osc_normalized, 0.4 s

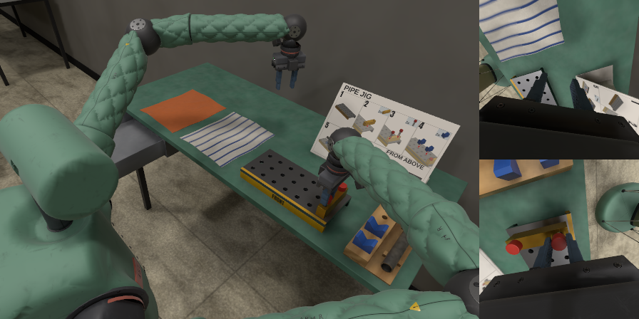R 730 -67 972, 0 0 -100, -97 -25 0, 27. L 861 349 1130, 0 0 -100, 96 -27 0, 46. Base. Camera 141 -471 1665, 42 64 -64, 85 -52 4

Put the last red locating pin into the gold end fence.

[-0.001, 0.001, -0.062, 0.000, 0.000, 0.000, 1.00, 0.000, 0.000, 0.000, 0.000, 0.000, 0.000, 0.17, 0.000, 0.000, 0.000]
